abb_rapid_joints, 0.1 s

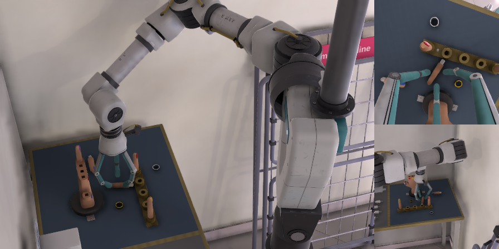R joints 87 51 -119 91 -93 59 124, 492 -263 33, 0 0 -100, -13 99 0, 37, tips 0 -25 199, 22 12 200, -21 12 200. Torso joints 454. Base. Camera 202 904 1357, 5 -73 -68, -100 -7 0
MoveAbsJ [87.1,50.8,-119.0,90.7,-93.0,58.9,123.9], vmax, fine, tool0;
g_MoveTo 36.9;
Set_thumb [0.0,-24.8,199.5];
Set_index [21.9,12.3,199.6];
Set_middle [-21.4,12.3,199.5];
Set_torso [454.1];
Set_base [0.0,0.0,0.0];

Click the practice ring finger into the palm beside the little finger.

MoveAbsJ [85.6,49.7,-120.1,89.1,-93.5,56.3,125.2], vmax, fine, tool0;
g_MoveTo 36.6;
Set_thumb [0.0,-24.3,199.6];
Set_index [22.0,12.3,199.5];
Set_middle [-21.7,12.3,200.0];
